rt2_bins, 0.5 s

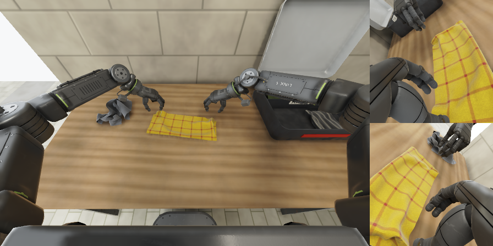R 562 -132 92, 2 6 -100, 22 97 6, 41, tips 12 12 104, 20 66 105, 5 66 105, -8 34 56, -18 33 50. L 571 140 91, -4 -5 -100, -19 98 -4, 41, tips 12 -13 105, 20 -66 106, 5 -66 106, -9 -33 56, -18 -33 50. Base. Head 0 52. Camera 130 0 548, 61 0 -79, 0 -100 0

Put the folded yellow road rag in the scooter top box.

0 128 134 134 127 130 131 124 128 128 128 128 128 128 128 128 128 128 128 128 128 128 128 122 125 134 129 123 135 125 128 128 128 128 127 128 128 128 128 128 128 128 128 128 128 128 128 128 128 128
